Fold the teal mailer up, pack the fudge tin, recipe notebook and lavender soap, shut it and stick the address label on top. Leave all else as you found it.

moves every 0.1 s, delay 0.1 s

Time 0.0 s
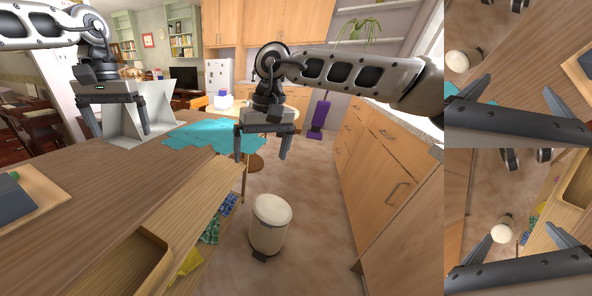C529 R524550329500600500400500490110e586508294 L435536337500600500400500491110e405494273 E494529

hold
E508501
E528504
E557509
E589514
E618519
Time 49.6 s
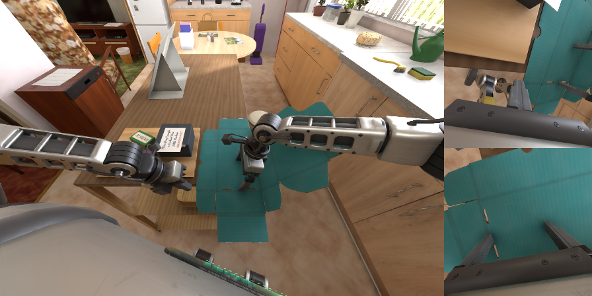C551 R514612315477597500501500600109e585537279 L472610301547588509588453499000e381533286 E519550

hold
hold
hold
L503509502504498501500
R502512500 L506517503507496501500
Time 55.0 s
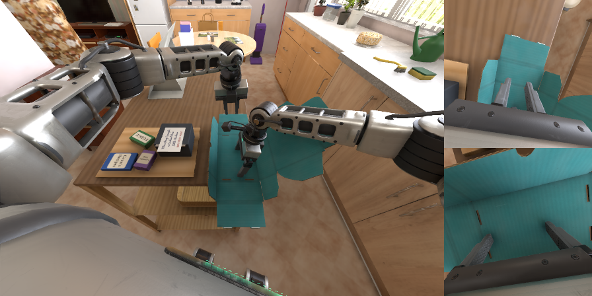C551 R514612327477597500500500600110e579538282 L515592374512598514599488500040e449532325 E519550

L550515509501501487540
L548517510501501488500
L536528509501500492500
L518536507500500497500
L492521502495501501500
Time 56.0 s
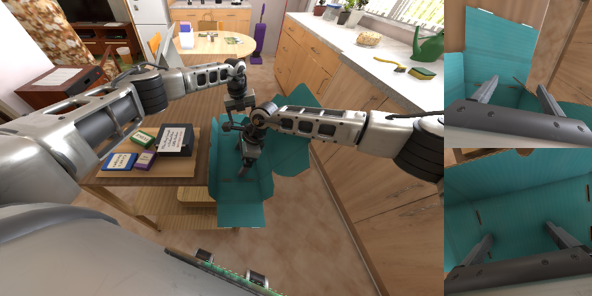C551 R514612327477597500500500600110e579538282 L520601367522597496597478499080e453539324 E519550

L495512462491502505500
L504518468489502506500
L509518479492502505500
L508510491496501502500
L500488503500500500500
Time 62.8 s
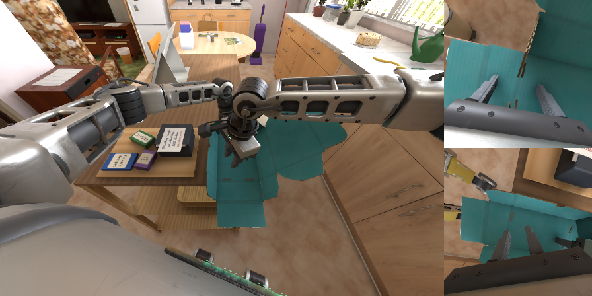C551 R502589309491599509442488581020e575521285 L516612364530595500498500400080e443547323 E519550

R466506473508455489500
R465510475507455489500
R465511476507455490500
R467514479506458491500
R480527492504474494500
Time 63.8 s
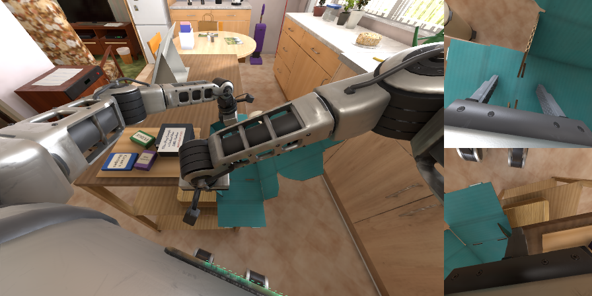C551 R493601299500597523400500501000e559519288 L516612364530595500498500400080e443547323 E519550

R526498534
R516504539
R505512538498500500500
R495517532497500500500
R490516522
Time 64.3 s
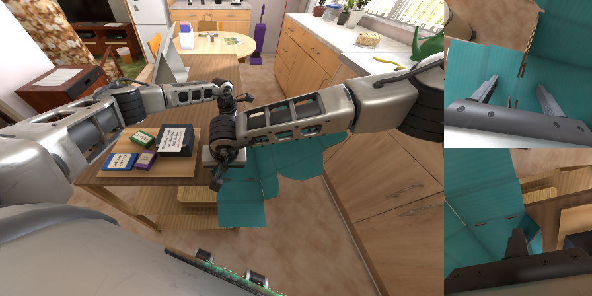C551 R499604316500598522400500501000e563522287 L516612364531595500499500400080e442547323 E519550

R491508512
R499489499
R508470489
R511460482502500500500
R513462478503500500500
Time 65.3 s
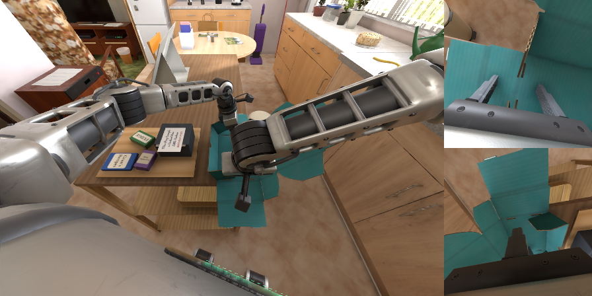C551 R521593300513593534401513500000e578508281 L516612364531595500499500400080e442547323 E519550

R551510477507499490500
R551510476507499490500e516495492
R548512479506499491500
R534523496504500494500
R517531513500501498500
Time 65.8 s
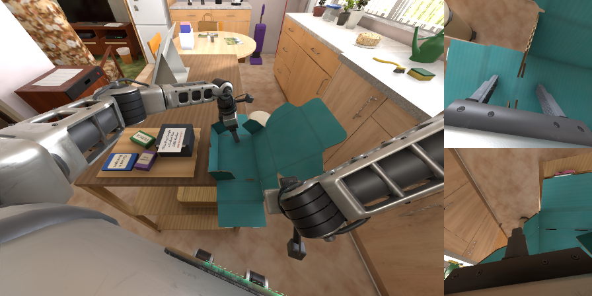C551 R545600290526585546404529501000e586509278 L516612364531595500499500400080e442547323 E519550

R492516518496501501500
R472495516493502503500
R464487519491502504500
R463491530491502505500
R473497537492502504500
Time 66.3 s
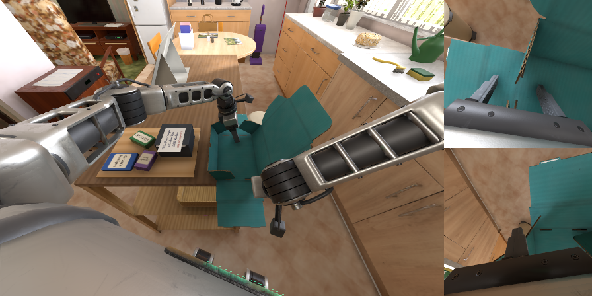C551 R534601300524591534403525501000e580509281 L516612364531595500498500400080e443547323 E519550

R482500540494501504500
R493510539495501505500
R501518535495501506500
R508519524496500504500
R509512512499500502500
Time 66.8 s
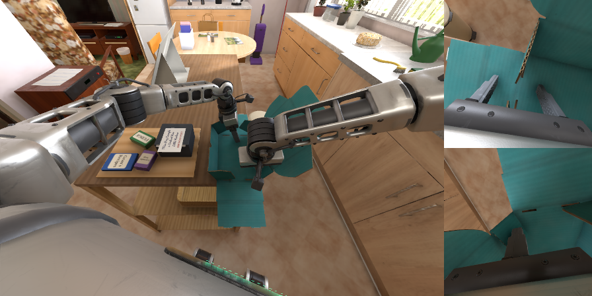C551 R531606318517596524401517501000e579516282 L516612364531595500498500400080e442547322 E519550

R502491500
R495471490502500499500
R493460483504499496500
R492461480503499496500
R485474485494500503500
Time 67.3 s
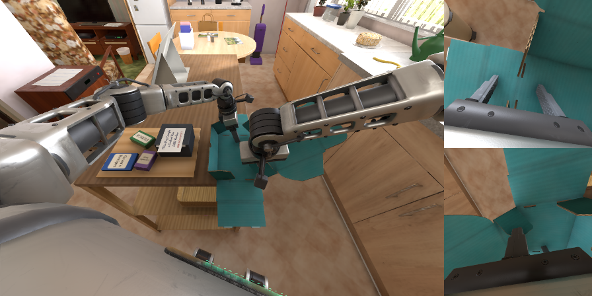C551 R528591312519594528402520501000e579506280 L516612364531595500498500400080e443547323 E519550

R476488492485502510500
R471495496480502514500
R472496496481502514500
R483498498488501509500
hold
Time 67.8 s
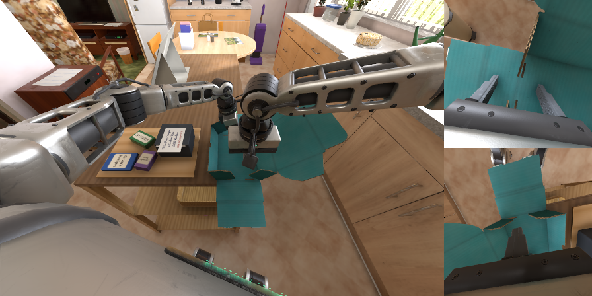C551 R516587308500600501400500501000e579511281 L516612364531595500498500400080e442547323 E519550

hold
hold
R509506500499500507540
R516512499499500512540
R513516499500500509540
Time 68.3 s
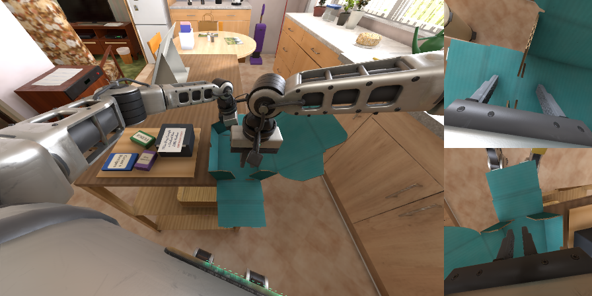C551 R519589308491600500400491501041e587514279 L516612364531595500498500400080e442547323 E519550

R503517500500500504540
R494512502500500501540
R491511501499500499528
R488513501e487503507
R486515501499500500500
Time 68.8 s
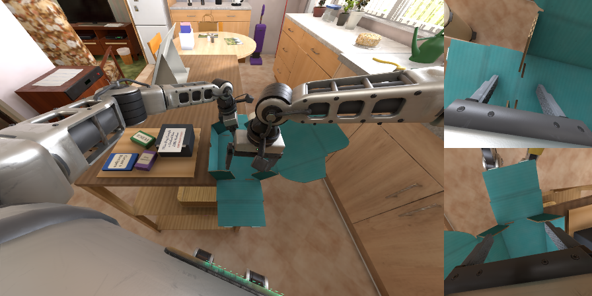C551 R516591308491600500400491501107e584515280 L516612364531595500498500400080e443547323 E519550

R492521501500500495500
R499525501500500492500
R503523502499500495500
R506520503499500500500
hold
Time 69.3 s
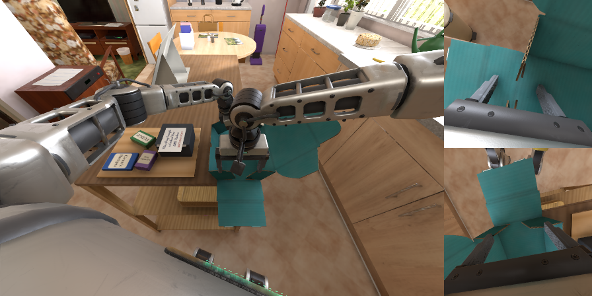C551 R512594308503600500400503502106e574514285 L517612365532595500498500400080e443547323 E519550

hold
hold
R506521505500499505460 L500509499500500500500
R506523508500499505460 L500505500
R506524507499499505460 L500504500500499500500
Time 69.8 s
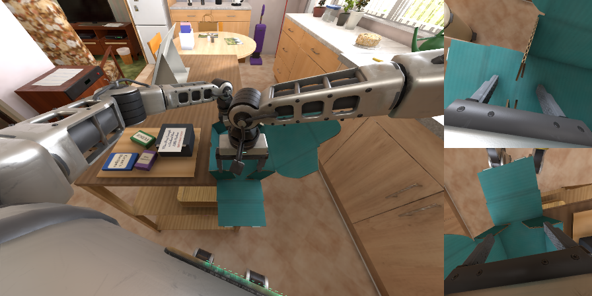C551 R512595308503600500400503502069e574515284 L517612364532595500498500400080e442547323 E519550

R506518505499499504488
L500504501500500500500
R506514501500500502500
hold
hold
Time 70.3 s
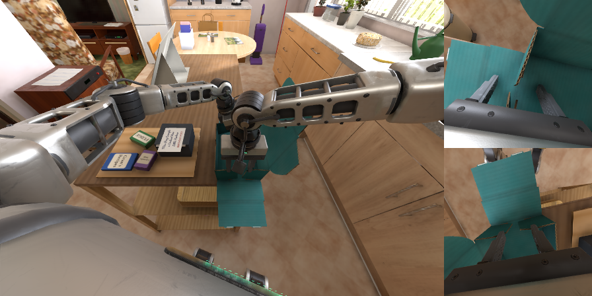C551 R512596309499600501400499501054e575517284 L516612364533594500499500400080e442547322 E519550

hold
hold
R504516500499500507493
R503517500499500513500
R504517500499499510500 L499504500
R505514500
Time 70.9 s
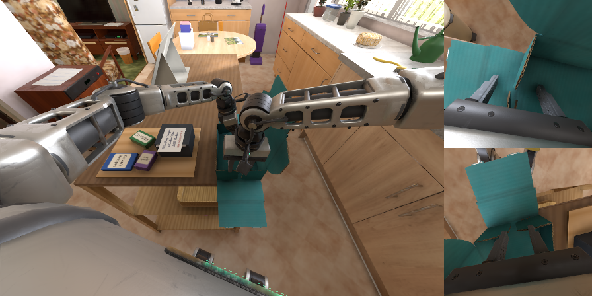C551 R511597310486599501401486501042e582520282 L516612364533594500499500400080e441547322 E519550

hold
hold
L499504501500499501460
L499504501500499501460
L499504502500500500460
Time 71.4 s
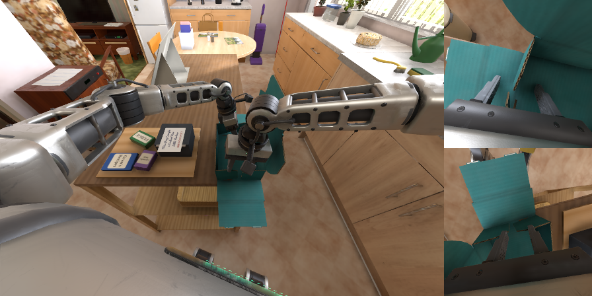C551 R511598310484599501401484500042e582520282 L516612364533594500499500400041e441547322 E519550

L500504502500500500460
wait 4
L500503501
hold
hold
hold
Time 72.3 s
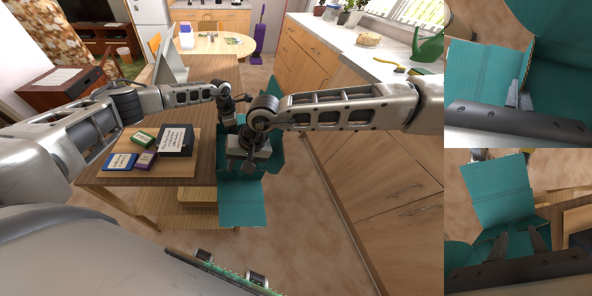C551 R511598310484599501401484500042e582520282 L516612364533594500499500400003e441547322 E519550

R506505498499501498500 L499507501
R506489497499503498500 L496514502
R505481490498512497500 L495517501
R502485477496527497500 L495518501
R501497468495538496500e500483497
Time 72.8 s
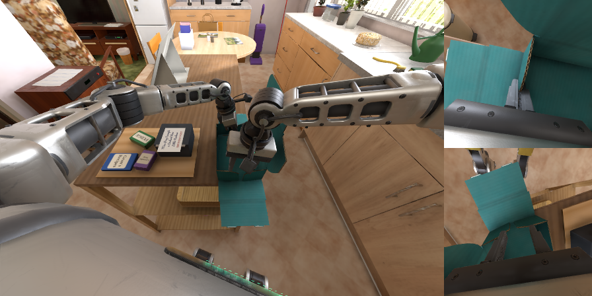C551 R512592304487599501403487521047e584515280 L516612364533594500499501400003e441547323 E519550

R502503465495542496500e498485498
R501505465495542496500e495488500
R501505465496542496500
R501505465497542496500
R502505465497543496500
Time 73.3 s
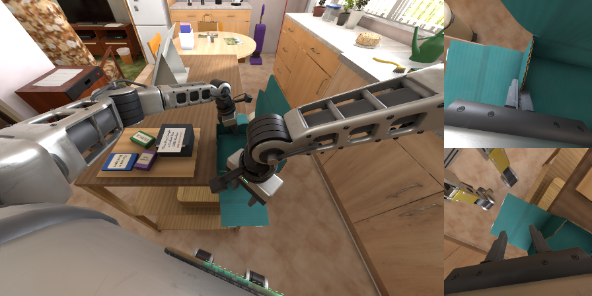C551 R513594284495600501445496584047e581509280 L516612364533594500499501400003e441547323 E519550

R502508464498542497500
R501514463498539497500
R501525466498529498500
R501536473499514498500e481522511
R500533482500504499500
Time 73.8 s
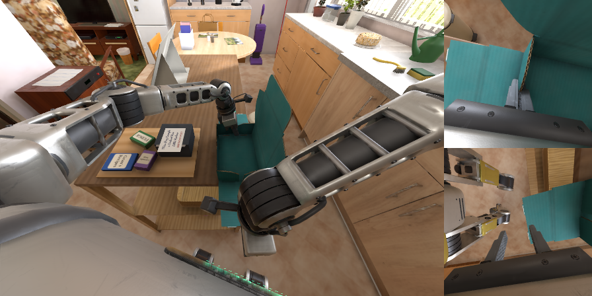C551 R513604265500600500500500600047e573514284 L516612364533594500499501400003e441547323 E519550

R499517493500501500500
hold
R500501502
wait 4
R500500502
R500499503
hold
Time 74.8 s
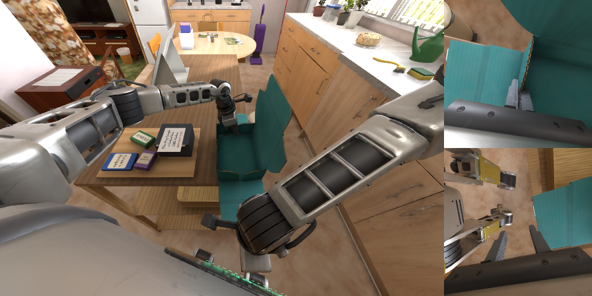C551 R513608262500600501500499600047e571517285 L516612364533594500499501400003e441547323 E519550

hold
hold
R502509502499500500513
R504517502499499500500
R506521502
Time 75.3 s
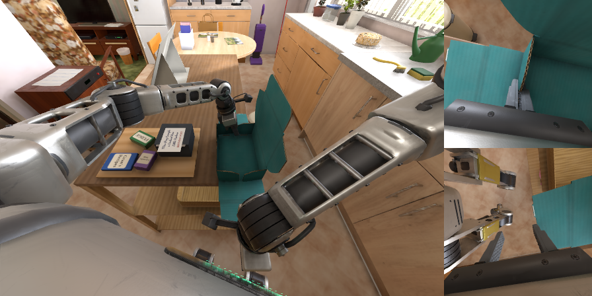C551 R514611263500600500500500600060e572520286 L516612364533594500499501400003e441547323 E519550

R506519502500498500500
R503512506
R500503510500500500500
R500491509501500500500
R500481510505500500500
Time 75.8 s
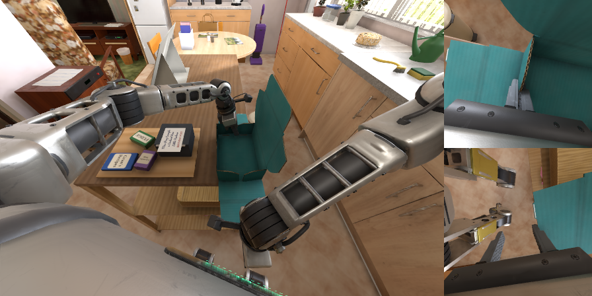C551 R515615264500600500498500600058e573522286 L516612365534594500499501400003e441547323 E519550

R500476512509500500500e498479498 L495518500
R499477515513501501500e497477499
R499488523517500501500e492489500
R499499530519500500500
R499505533518501500500
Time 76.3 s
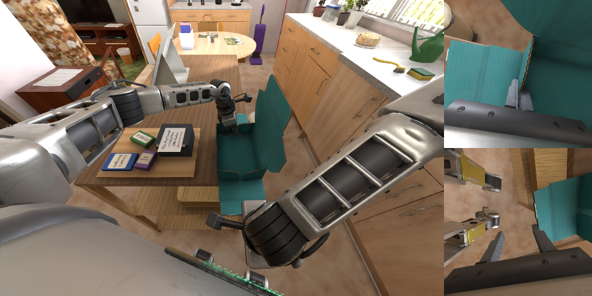C551 R515607272500597525498475597059e570515286 L516612365534594500499500400003e441547323 E519550

R499505533517500501500
R500495531517500501500
R500484532519500500500
R500482534519501500500
R499483534519501500500e490493501
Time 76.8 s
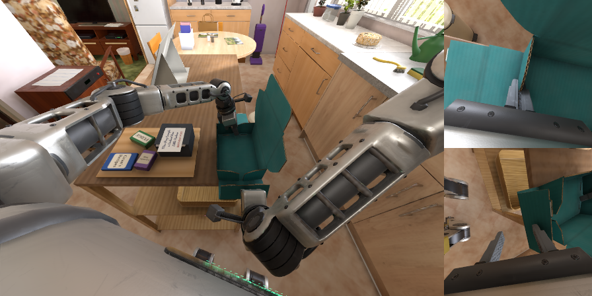C551 R515602287499583555499445583059e567515286 L516612365534594501499501400003e441547323 E519550

R500484535521500500500e489495502
R500486535521500501500e489498502
R500490536517500501500
R500493537511501499500
R501496535500503497500
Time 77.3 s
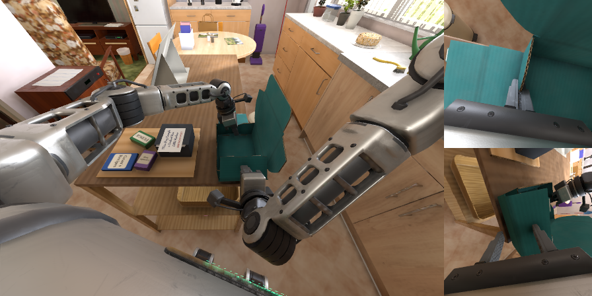C551 R515595306499561579499421561059e563513287 L516612365534594501500501400003e441547323 E519550

R502498530488506495500
R504502521477509490500e509491496
R506506512469511485500e500498499
R507509507466511482500e485503503
R507511506466510480500
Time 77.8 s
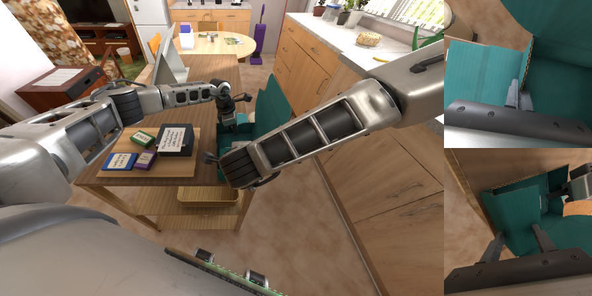C551 R517596315526585546498453588060e563509286 L516612365534594501500501400003e441547323 E519550

R508515502467508478500e467526508
R509519497469505477500e467541507
R507523488475502481500e471543504
R505525483482501486500e481539500 Le500508498
R503517488491500493500e490525500
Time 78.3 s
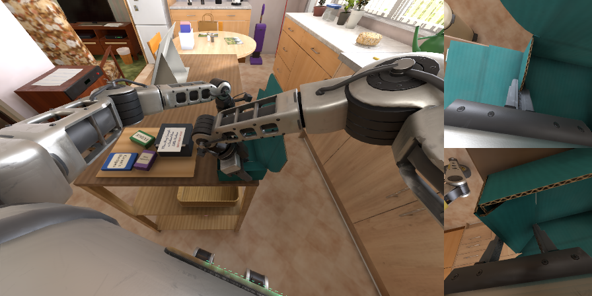C551 R521605311558581499499503600060e548527288 L516612365534594501500501400003e441547322 E519550

R501508496497500498500e497510500 L495518499
Le500503499
hold
R500501502
hold
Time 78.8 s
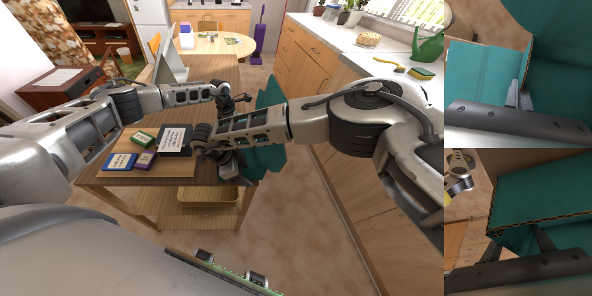C551 R521607310560580497499505600060e547529288 L516612365534594501500501400003e441546323 E519550

R500501502500500500460
R501502502499500500460
R502502501498500499468
R503503497496499499500
R504504499495500500500
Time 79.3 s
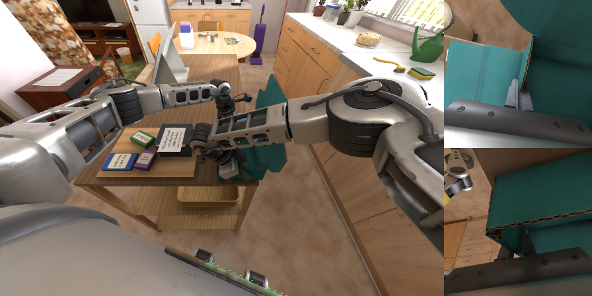C551 R521607310560580498497505600011e547529289 L516612365534594501499501400003e441547323 E519550

R504503501492501500500
R504500501488501500500
R504501501489500500500
R503503501493501500500
R503510501499501500500
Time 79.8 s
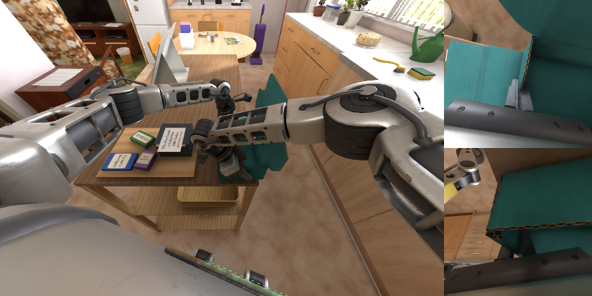C551 R521606309560579489497516599016e546531288 L516612365534594500500501400003e441547323 E519550

R503516501503501500500
R503523500503501500504
R503529499501501500504e500522498
R502527498e501524497
Re495523497
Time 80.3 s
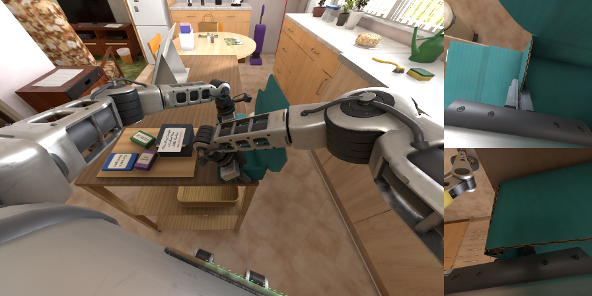C551 R520611310556583495497508600014e549534289 L516612366534594501500501400003e441547323 E519550

R506513500501500494500
R500502503499500500500 L500504503499500500500
R500502503
hold
hold
